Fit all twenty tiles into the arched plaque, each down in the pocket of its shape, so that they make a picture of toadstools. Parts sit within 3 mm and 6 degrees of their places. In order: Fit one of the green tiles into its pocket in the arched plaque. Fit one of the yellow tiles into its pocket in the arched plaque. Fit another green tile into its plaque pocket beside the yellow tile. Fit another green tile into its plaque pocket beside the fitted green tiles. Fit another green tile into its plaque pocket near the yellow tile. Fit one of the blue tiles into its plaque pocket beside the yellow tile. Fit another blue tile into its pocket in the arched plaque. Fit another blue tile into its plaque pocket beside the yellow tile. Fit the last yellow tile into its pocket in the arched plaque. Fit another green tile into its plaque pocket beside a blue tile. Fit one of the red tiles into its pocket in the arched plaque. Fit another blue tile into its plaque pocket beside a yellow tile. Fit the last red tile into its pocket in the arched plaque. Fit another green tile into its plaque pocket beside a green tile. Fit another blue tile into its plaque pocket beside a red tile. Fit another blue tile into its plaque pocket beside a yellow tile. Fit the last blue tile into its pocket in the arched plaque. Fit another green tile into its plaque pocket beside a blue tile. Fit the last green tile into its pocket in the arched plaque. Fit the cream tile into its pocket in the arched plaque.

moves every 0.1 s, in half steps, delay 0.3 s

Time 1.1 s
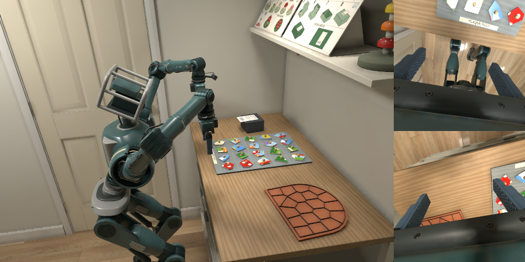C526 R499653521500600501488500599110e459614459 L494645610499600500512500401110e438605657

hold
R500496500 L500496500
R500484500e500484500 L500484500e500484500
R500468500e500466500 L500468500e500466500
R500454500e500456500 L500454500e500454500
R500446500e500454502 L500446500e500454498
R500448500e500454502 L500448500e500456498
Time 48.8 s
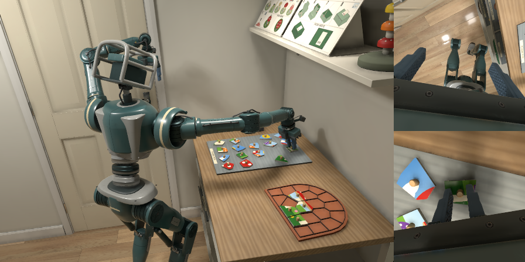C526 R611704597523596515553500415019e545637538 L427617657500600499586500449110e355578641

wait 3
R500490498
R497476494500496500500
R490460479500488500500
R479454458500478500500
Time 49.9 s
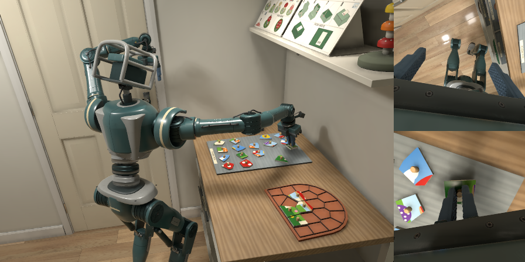C526 R608696591522596517563500422011e545635530 L427617657500600499586500449110e355578641

R456488415500462502500
R456490415498462500500
R458492414500462500500
R458494414500462502500
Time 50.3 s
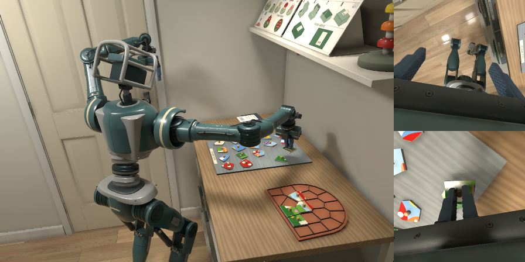C526 R600691574516596523581500442011e540636509 L427617657500600499586500449110e355578641

R456494413500462502500e454526437
R456496413498460502500e453526441
R456500415500460502500e452526447
R456502413498462502500e450524451
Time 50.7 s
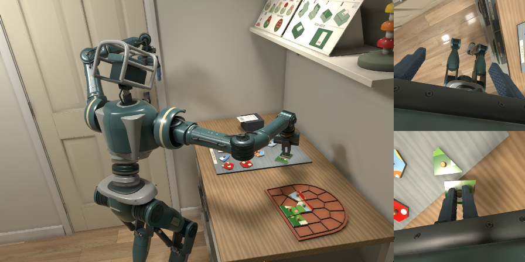C526 R591690555510596526594500466011e532640492 L427617657500600499586500449110e355578641

R458502412500462500500e451520455
R458504412500462500500e451516459
R458508412500462502500e449518464
R458514414498462502500e454512469
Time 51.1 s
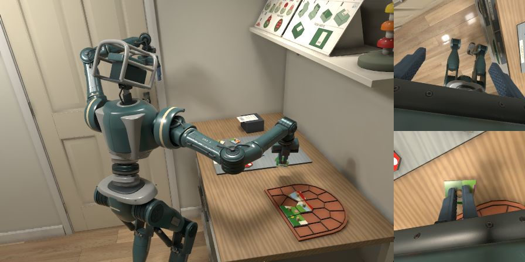C526 R582690537502596528600500494011e521646480 L427617657500600499586500449110e355577641

R463520424498462500500e459510475
R469524437500466500500e465508480
R477522456500474500500e476506487
R487516473500484502500
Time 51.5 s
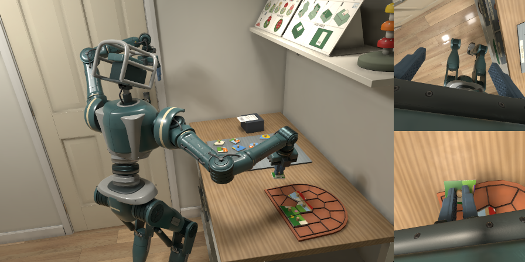C526 R573692519494596527598500521011e510649472 L427617657500600499586500449110e355578641

R495508489
R500502496498498500500
R500500500
hold
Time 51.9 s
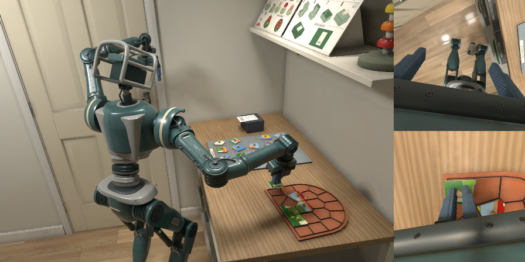C526 R569696511490596526593500537011e505651469 L427617657500600499586500449110e355578641

R500504500
R500520500
R502536502
R502536502
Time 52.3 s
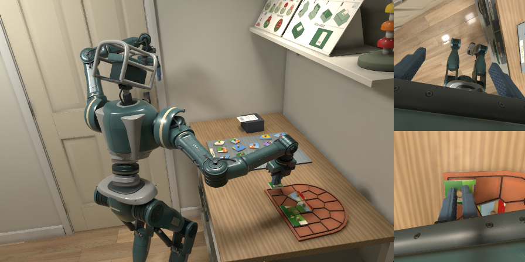C526 R569696511490596525593500538011e505650469 L427617657500600499586500449110e355578641

R500526500
R500518500
R500516500e496510500
hold
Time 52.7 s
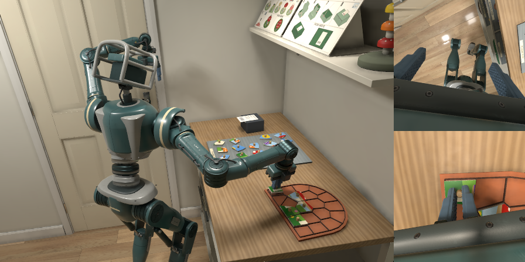C526 R569702511490596525593500537011e505651469 L427617657500600499586500449110e355578641

R500504500
hold
hold
R500502500500500500514
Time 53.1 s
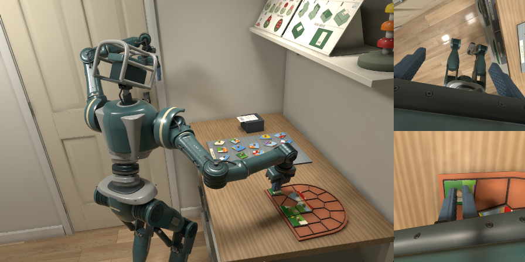C526 R569705511490596525593500537011e505652469 L427617657500600499586500449110e355578641

R500500500
hold
hold
hold
hold
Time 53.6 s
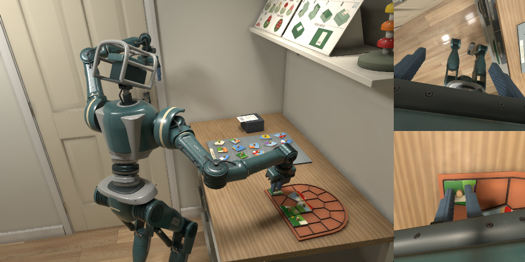C526 R569705511490596526593500537024e505652469 L427617657500600499586500449110e355578641

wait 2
R500488502
R501472508500502500500
R505456528498510500500
R510450547496518498500
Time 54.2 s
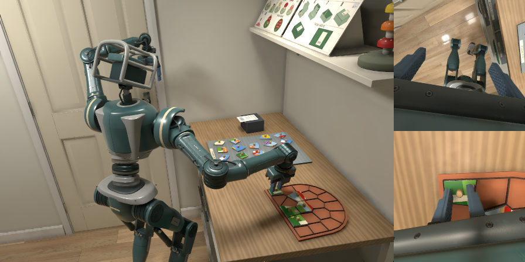C526 R569705511490596525593500537025e505652469 L427617657500600499586500449110e355578641

R515454573494524499500e532490518
R517464591494526497500e543492527
R518476601494528497500e552484534
R518486603492528499500e557480542
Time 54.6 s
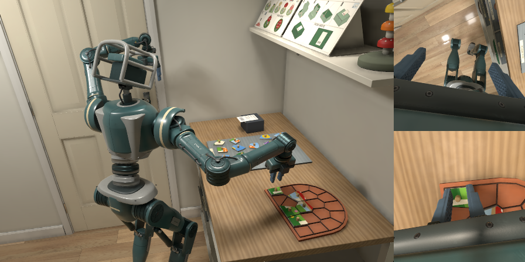C526 R570696518493597524596500529025e507650470 L427617657500600499586500449110e355578641

R518490603492530499500
R518492603494530499500
R516498601494530501500
R518500603494528501500
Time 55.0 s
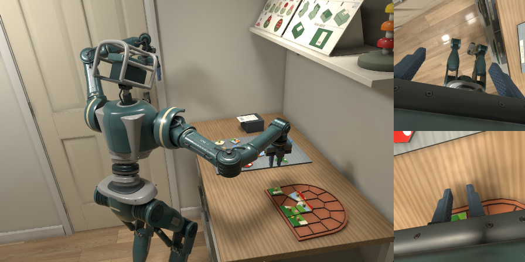C526 R574691539498598519600500509025e518647477 L427617657500600499586500449110e355578641

R518502603492528499500
R518502603492530499500
R518504603494530501500
R518504603494528501500
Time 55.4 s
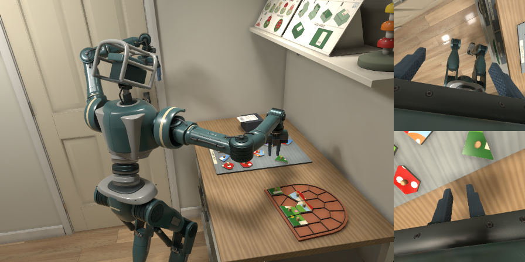C526 R577690560501599514599500488025e530641490 L427617657500600499586500449110e355577641

R516506601494528501500
R516506601494528501500e527478610
R516508601494530503500
R518508601494528503500
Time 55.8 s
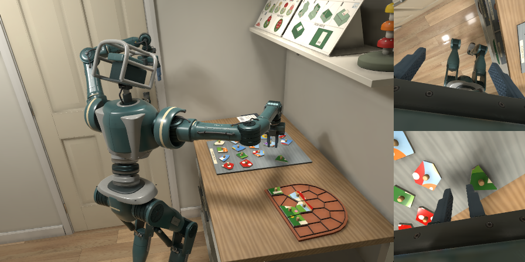C526 R581691582503600508595500468025e541636510 L427617657500600499586500449110e355577641

R513514591494528503500
R511514577494526503500
R508512553496518502500
R504510534498510500500
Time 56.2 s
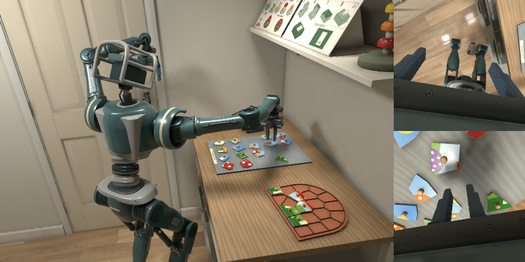C526 R584693603501600503586500449025e545632534 L427617657500600499586500449110e355578641

R502508514
R502502504500502500500
hold
R500500500
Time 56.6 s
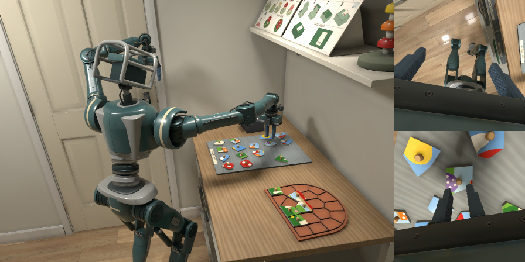C526 R585695613500600500579500439025e543633551 L427617657500600499586500449110e355578641

R500504500
R502518500
R502534502
R500540502
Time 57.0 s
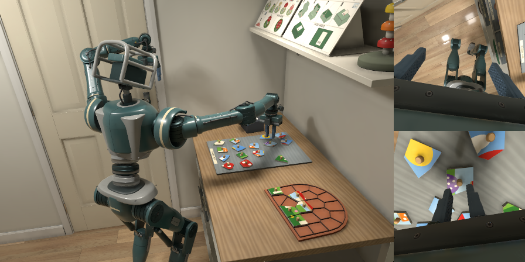C526 R585696613500600500579500438025e543634552 L427617657500600499586500449110e355578641

R500532500
R500520500
R500512500
hold
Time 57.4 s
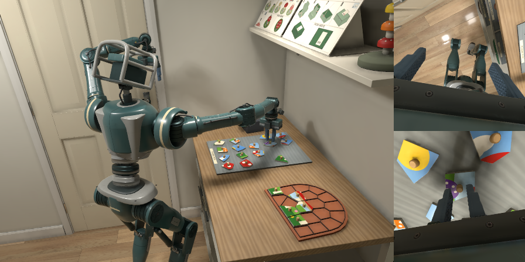C526 R586702614500600500579500438025e543636553 L427617657500600499586500449110e355578641

hold
R500500500500500500475
hold
hold
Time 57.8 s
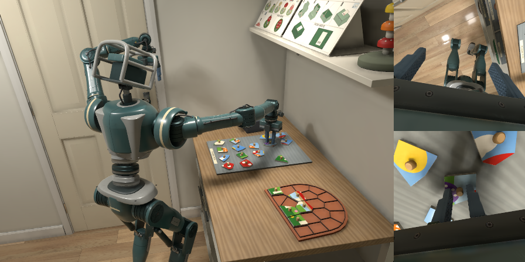C526 R586704614500600500579500438025e543638553 L427617657500600499586500449110e355578641

hold
hold
hold
R500488498
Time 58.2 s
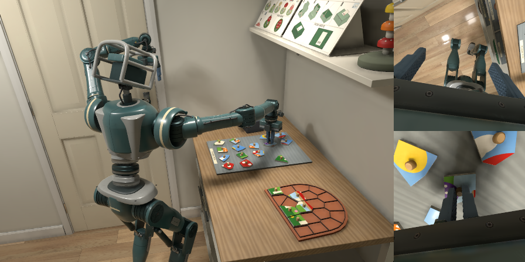C526 R586704614500600500579500438011e543638553 L427617657500600499586500449110e355578641

R501472490500496500500
R501454470500490500500
R498444446500482500500
R496450418500476500500
R496464398500472500500
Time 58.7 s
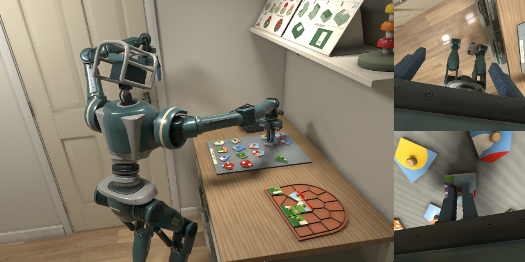C526 R586701612500600500580500440011e543636552 L427617657500600499586500449110e355578641

R495478388500470502500
R495486386500470502500
R495490386498470502500
R497494386498470502500
